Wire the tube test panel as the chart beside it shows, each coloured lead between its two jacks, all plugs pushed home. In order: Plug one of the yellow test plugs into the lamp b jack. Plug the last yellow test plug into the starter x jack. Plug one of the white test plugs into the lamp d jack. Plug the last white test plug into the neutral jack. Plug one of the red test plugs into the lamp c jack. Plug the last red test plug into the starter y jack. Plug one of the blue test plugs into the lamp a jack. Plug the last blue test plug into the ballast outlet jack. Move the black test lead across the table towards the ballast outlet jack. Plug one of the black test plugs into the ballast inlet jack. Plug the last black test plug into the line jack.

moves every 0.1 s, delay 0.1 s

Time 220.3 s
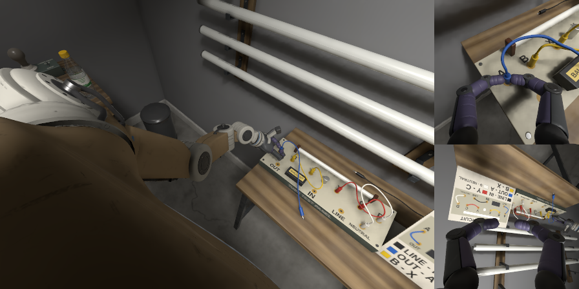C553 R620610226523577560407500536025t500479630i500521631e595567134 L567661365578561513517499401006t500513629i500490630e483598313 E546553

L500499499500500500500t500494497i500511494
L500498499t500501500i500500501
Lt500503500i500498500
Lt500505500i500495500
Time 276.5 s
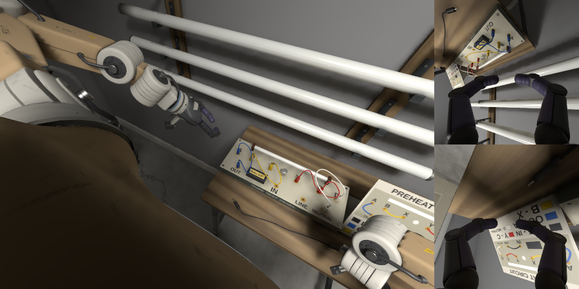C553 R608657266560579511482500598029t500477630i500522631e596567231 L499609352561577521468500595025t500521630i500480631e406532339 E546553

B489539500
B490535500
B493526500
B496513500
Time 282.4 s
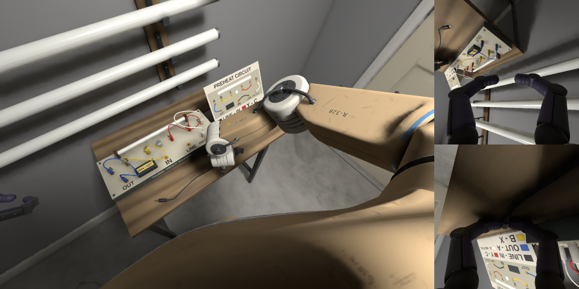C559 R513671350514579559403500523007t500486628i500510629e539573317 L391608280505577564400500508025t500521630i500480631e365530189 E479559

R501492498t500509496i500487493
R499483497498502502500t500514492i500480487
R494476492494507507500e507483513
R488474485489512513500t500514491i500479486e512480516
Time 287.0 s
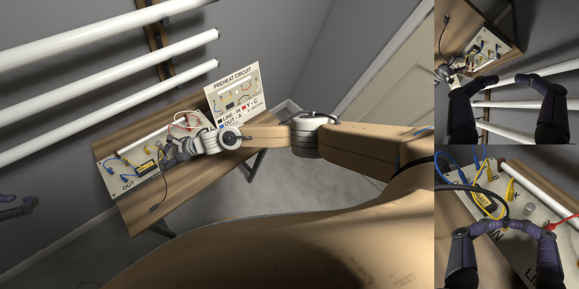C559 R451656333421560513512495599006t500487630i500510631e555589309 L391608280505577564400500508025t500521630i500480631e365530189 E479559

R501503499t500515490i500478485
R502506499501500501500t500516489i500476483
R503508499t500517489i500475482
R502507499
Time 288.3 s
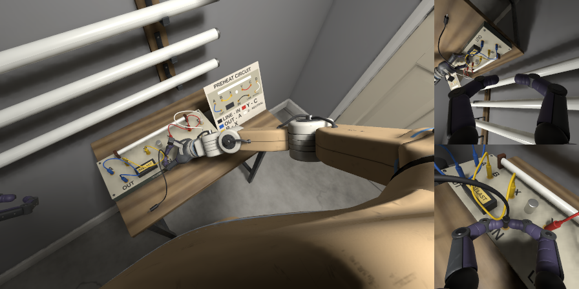C559 R451659333420559513512494599006t500487630i500510631e554590308 L390608280505577564400500508025t500521630i500480631e365530189 E479559

R502505500
hold
hold
R502506499
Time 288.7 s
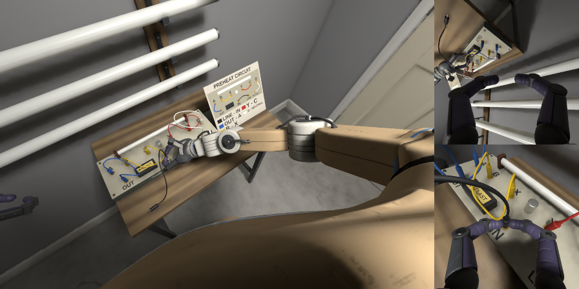C559 R451659333420558513512494599006t500487630i500510631e553590308 L390608280505577564400500508025t500521630i500480631e365530189 E479559

hold
R502503500t500512492i500482488
R501499500500500500500t500501498i500497496
R501498500t500494501i500508500
Rt500493501i500510500
R501498499t500493501i500511501
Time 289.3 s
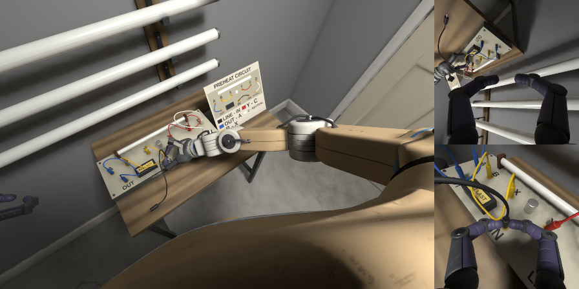C559 R451659333420558513512495599008t500486629i500511629e554590307 L390608280505577564400500508025t500521630i500480631e365530189 E479559

Ri500505501
Rt500500499i500501500
hold
Rt500503500
R502498499t500501500i500498500
R504496498
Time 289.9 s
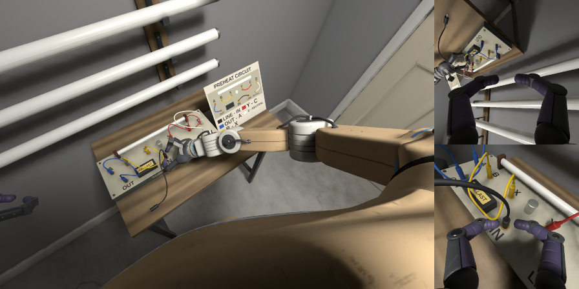C559 R451659333420558513512495599022t500481630i500520630e554590307 L391608280505577564400500508025t500521630i500480631e365530189 E479559

R512490497
R520484495
R528479495
R528479495e535493509
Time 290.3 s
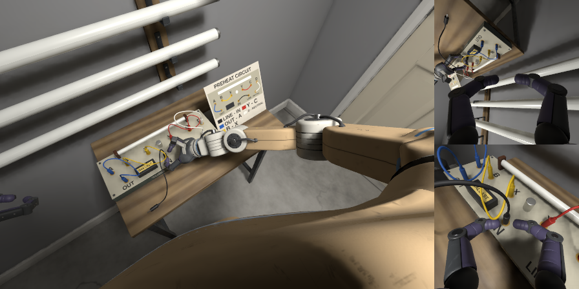C559 R455656332420558513512494599020t500481630i500518630e560590308 L391608280505577564400500508025t500521630i500480631e365530189 E479559

R519486496e521493506
hold
hold
hold
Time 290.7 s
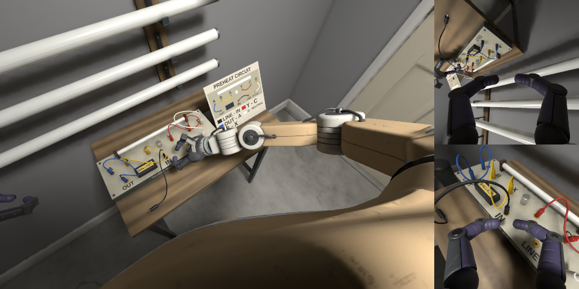C559 R462650330420558513512494599020t500481630i500518630e570588311 L390608280505577564400500508025t500521630i500480631e365530189 E479559

hold
R501498499501499500500
R501499498504497499500
R500499496507493498500
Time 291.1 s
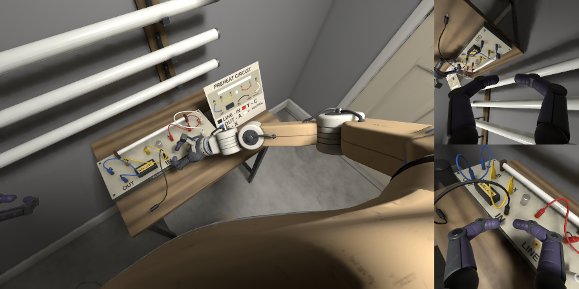C559 R462650330420558513512494599020t500481630i500518630e570588311 L391608280505577564400500508025t500521630i500480631e365530189 E479559

R498499494511489498500e496500501
R497500492515485497500e495501500
R497501489519481496500e494500501
R496500488522478495500e492498502
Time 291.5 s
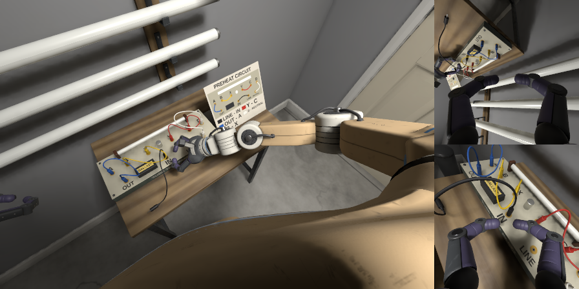C559 R461651328420559510497479598020t500481630i500518630e569588311 L390608280505577564400500508025t500521630i500480631e365530189 E479559

R496500486525475495500e491498502
R496500484529471495500e491497503
R496501483531468496500e490497503
R496501483533465496500e489497503
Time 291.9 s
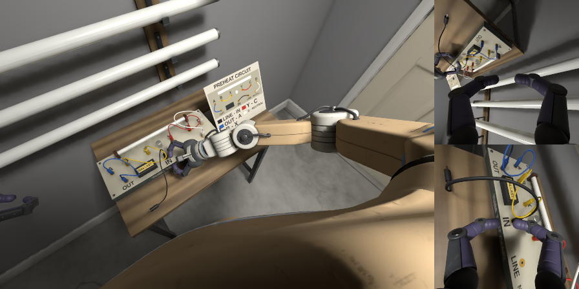C559 R459652322422562504463449578020t500481630i500518630e566587312 L390608280505577564400500508025t500521630i500480631e365530189 E479559

R497501482534462496500e488497503
R498501482535461497500e488496503
R498500482536459499500e488496503
R499500482535459500500e488496503
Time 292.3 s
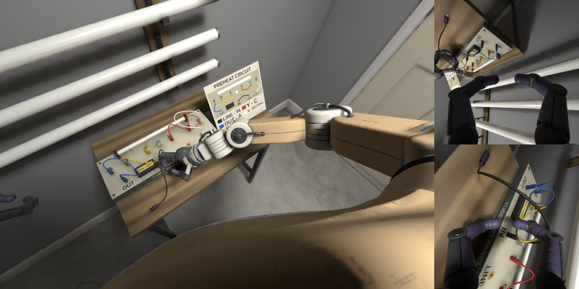C559 R458653315426567495434427519020t500481630i500518630e562586313 L391608280505577564400500508025t500521630i500480631e365530189 E479559

R500501483535458500500e488496503
R500501483535458501500e487495503
R501501484533458502500e487495502
R502501485531460502500e488495502
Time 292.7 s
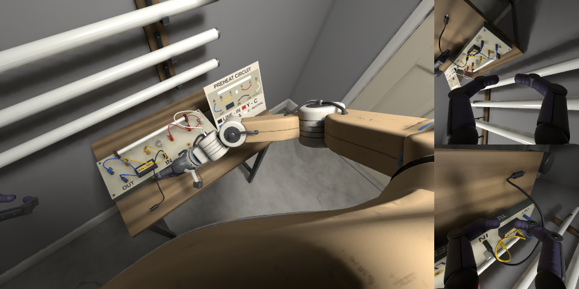C559 R457653308431571487445436446020t500481630i500518630e558584314 L391608280505577564400500508025t500521630i500480631e365530189 E479559

R503500486529461503500e489496502
R503500488526464503500e490496502
R503500489523467503500e490496501
R503500490521470503500e491496501
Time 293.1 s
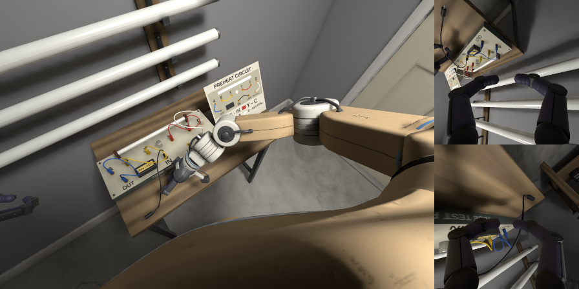C559 R458654303437575480489466406020t500481630i500518630e555583315 L391608280505577564400500508025t500521630i500480631e365530189 E479559

R504500492518473503500e492496501
R503499493514478503500e494497501
R503499494511483503500e494498501
R502499496508488502500e495499500
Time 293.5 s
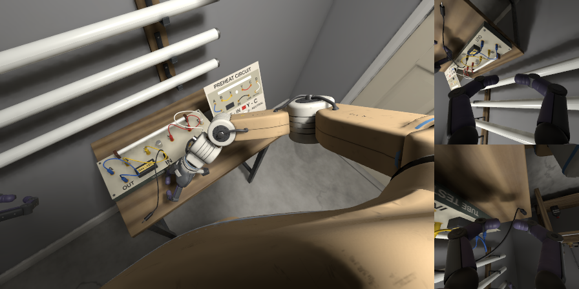C559 R459655299442578477527492404020t500481630i500518630e552582315 L391608280505577564400500508025t500521630i500480631e365530189 E479559

R502499498505492501500
hold
hold
hold
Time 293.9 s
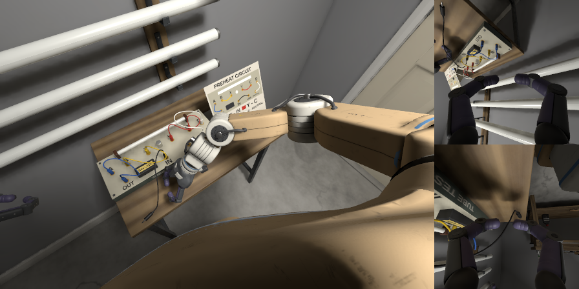C559 R459655298443579476539500408020t500481630i500518630e551581315 L391608280505577564400500508025t500521630i500480631e365530189 E479559

B500499508
B500497524
B501494541
B501492555
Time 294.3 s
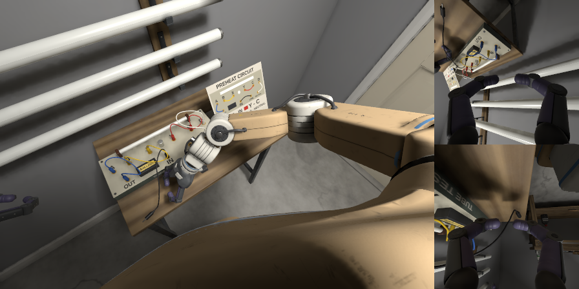C559 R459655298443579476539500408020t500481630i500518630e551581315 L391608280505577564400500508025t500521630i500480631e365530189 E479559

B502492563
B502492561
B501493551
B500495537
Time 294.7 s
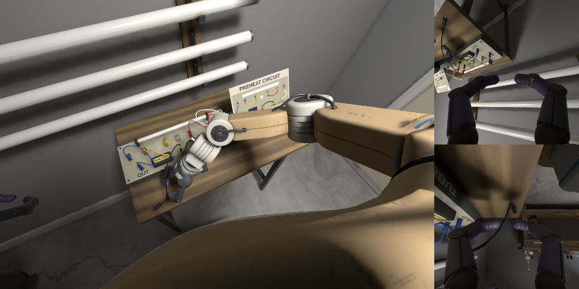C559 R459655298443579476539500408020t500481630i500518630e551581315 L391608280505577564400500508025t500521630i500480631e365530189 E479559

B500498519
hold
hold
hold
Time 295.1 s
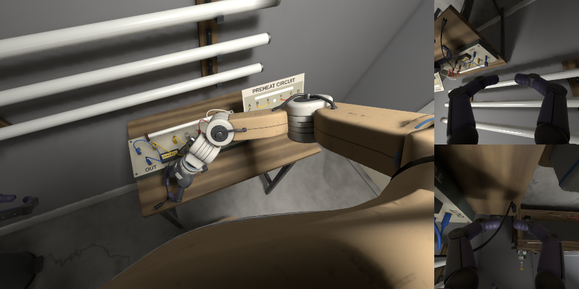C559 R459655298443579476539500408020t500481630i500518630e551581315 L391608280505577564400500508025t500521630i500480631e365530189 E479559

hold
hold
hold
hold
B500506500
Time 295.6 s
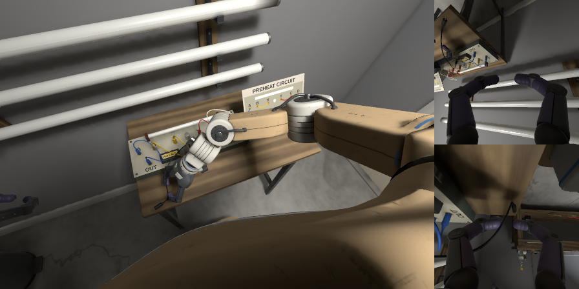C559 R459655298443579476539500408020t500481630i500518630e551581315 L391608280505577564400500508025t500521630i500480631e365530189 E479559

B500516500
B500527500
B500537500
B500548500
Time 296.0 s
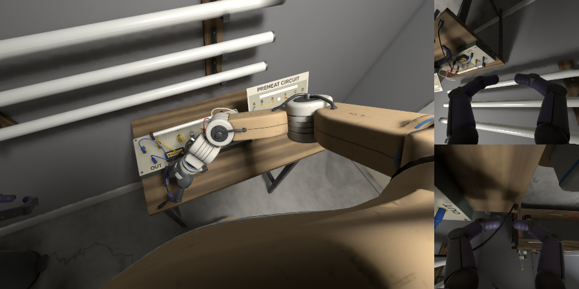C559 R458655298443579476539500408020t500481630i500518630e552581315 L390608280505577564400500507025t500521630i500480631e366530189 E479559

Rt500501500 B500554501
B500560501
B500562500
B500564500
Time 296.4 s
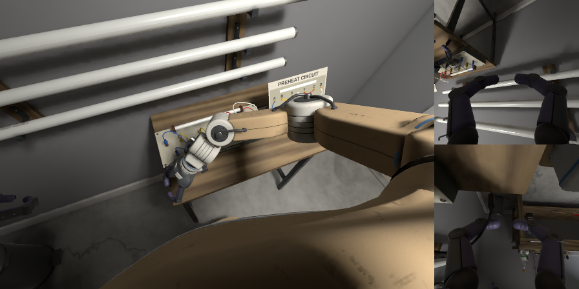C559 R459655298443579476539500408020t500481630i500518630e554581316 L390608280505577564400500508025t500521630i500480631e368530190 E479559

B500562500
B500556501
B500551501
Rt500503500 B500542501
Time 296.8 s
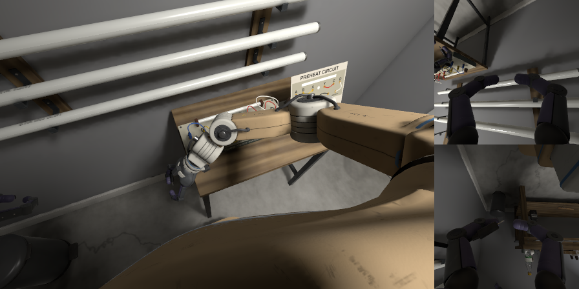C559 R460656299442578477536499407021t500480630i500518630e555582316 L390608280505577564400500508025t500521630i500480631e368530189 E479559

Rt500501500 B500531500
B500520500
hold
hold
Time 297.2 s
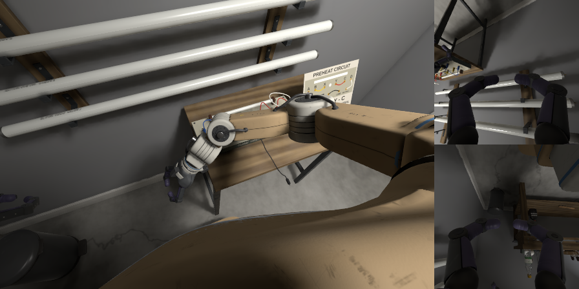C559 R460655299443579476539500408019t500482630i500518630e554581316 L392608280505576564400501508025t500521630i500480631e367530190 E479559

hold
hold
hold
hold
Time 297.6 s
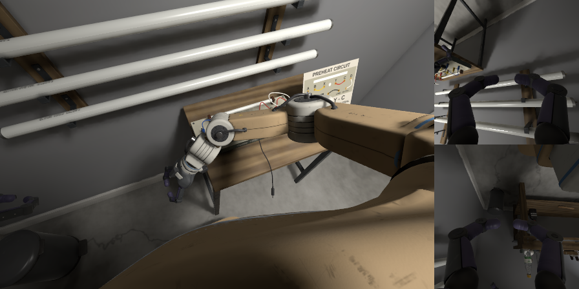C559 R459655298443579476539500408019t500482630i500518630e551581315 L391608280505577564400500508025t500521630i500480631e365530189 E479559

hold
hold
hold
hold
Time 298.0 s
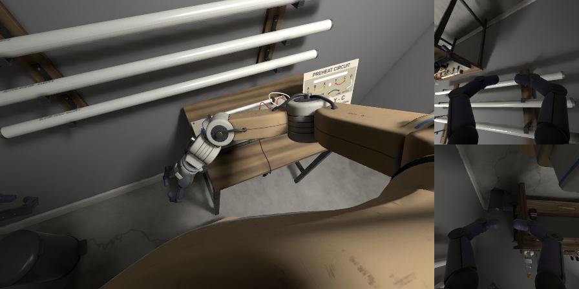C559 R459655298443579476539500408019t500482630i500518630e551581315 L391608280505577564400500508025t500521630i500480631e365530189 E479559

hold
hold
hold
hold
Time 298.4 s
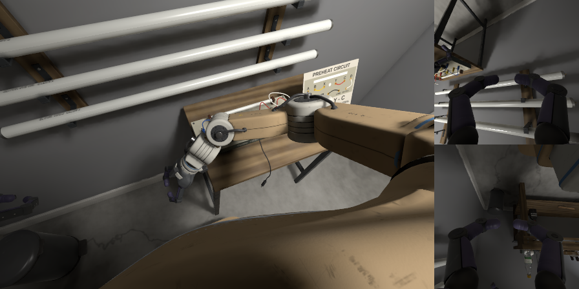C559 R459655298443579476539500408019t500482630i500518630e551581315 L391608280505577564400500508025t500521630i500480631e365530189 E479559

hold
hold
hold
hold
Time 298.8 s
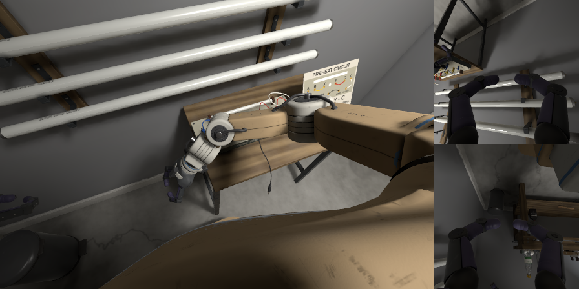C559 R459655298443579476539500408019t500482630i500518630e551581315 L391608280505577564400500508025t500521630i500480631e365530189 E479559

hold
hold
hold
hold
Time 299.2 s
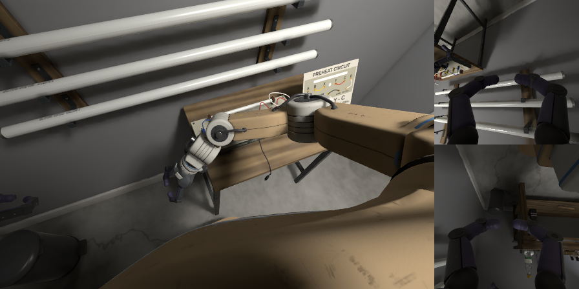C559 R459655298443579476539500408019t500482630i500518630e551581315 L391608280505577564400500508025t500521630i500480631e365530189 E479559

hold
hold
hold
hold
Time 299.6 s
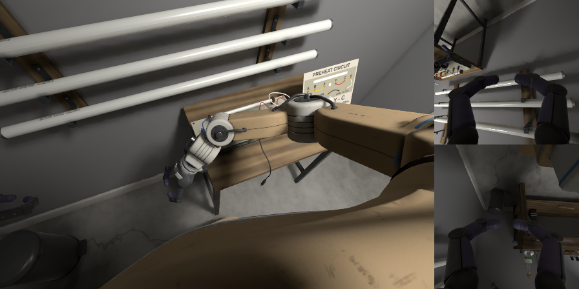C559 R459655298443579476539500408019t500482630i500518630e551581315 L391608280505577564400500508025t500521630i500480631e365530189 E479559

hold
hold
hold
hold
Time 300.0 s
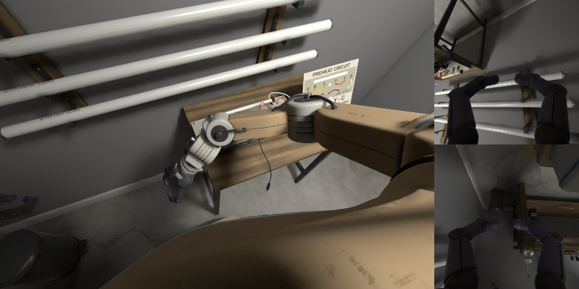C559 R459655298443579476539500408019t500482630i500518630e551581315 L391608280505577564400500508025t500521630i500480631e365530189 E479559

hold
hold
hold
hold
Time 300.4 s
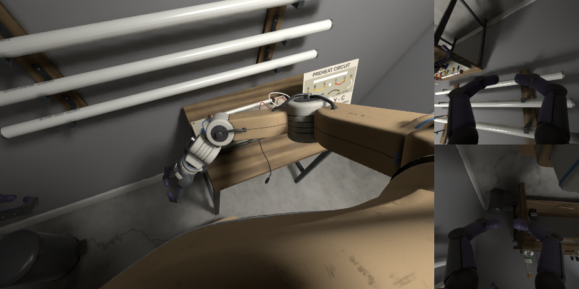C559 R459655298443579476539500408019t500482630i500518630e551581315 L391608280505577564400500508025t500521630i500480631e365530189 E479559

hold
hold
hold
hold
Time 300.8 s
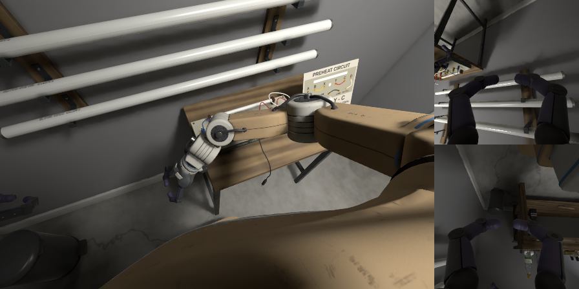C559 R459655298443579476539500408019t500482630i500518630e551581315 L391608280505577564400500508025t500521630i500480631e365530189 E479559

hold
hold
hold
hold
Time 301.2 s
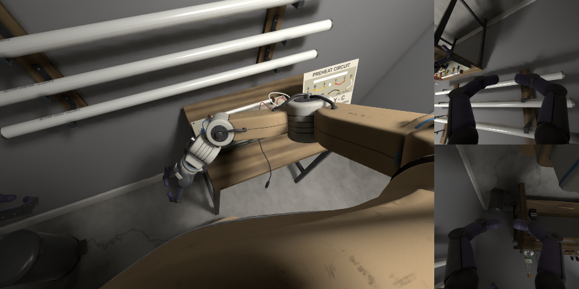C559 R459655298443579476539500408019t500482630i500518630e551581315 L391608280505577564400500508025t500521630i500480631e365530189 E479559

hold
R512496503501503500500t500499500i500501500
R525493508502507500500
R542490514503512501500
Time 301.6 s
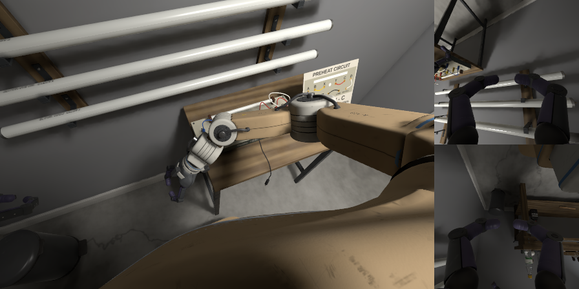C559 R462654299443579478537501407020t500481630i500518630e553581316 L391608280505577564400500508025t500521630i500480631e366530189 E479559

R555489517503515501500
R563490519503518501500
R568494519502521500500
R570499518500522500500
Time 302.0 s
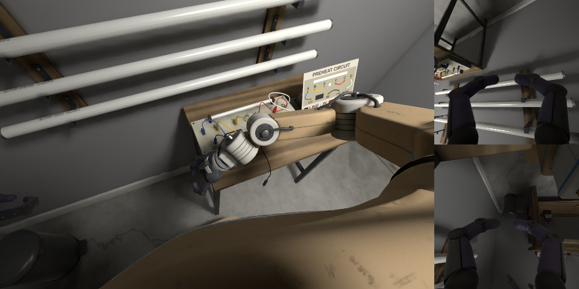C559 R484651307439579495515505401021t500481630i500519630e577581316 L391608280505577564400500508025t500521630i500480631e365530189 E479559

R569503516498523501500
R567507514497524502500
R562510512497523502500
R550509509498519501500
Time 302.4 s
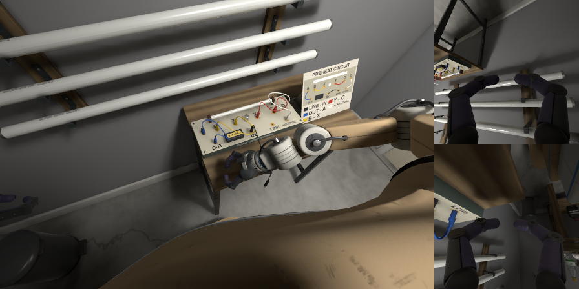C559 R511653314440579513482502402021t500481630i500519630e603577307 L390608280505577564400500508025t500521630i500480631e365530189 E479559

R534506506499513501500
R517503503499507501500
R506501501
hold
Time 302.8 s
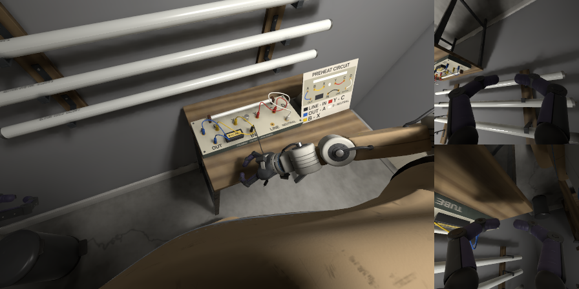C559 R522655316442579520467500406021t500481630i500519630e614573300 L390608280505577564400500508025t500521630i500480631e365530189 E479559

hold
hold
hold
hold
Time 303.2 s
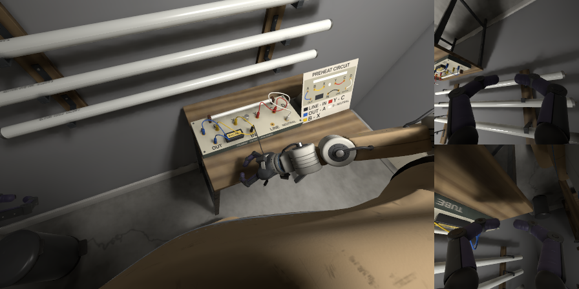C559 R523655316442579520467500406021t500481630i500519630e614573300 L390608280505577564400500508025t500521630i500480631e365530189 E479559

R502500499497506501500t500497500i500503500e500499501
R504501499494513503500
R506503498489521506500
R508505498485528508500
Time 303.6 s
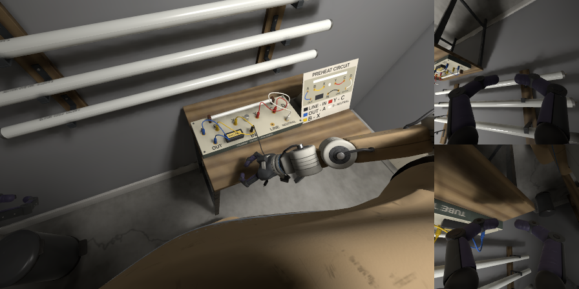C559 R524656316442579522456493410026t500478630i500521631e614573300 L390608280505577564400500508025t500521630i500480631e365530189 E479559

R509505498482533510500
R510506497481535510500
R511506497482535511500
R511506496482535512500
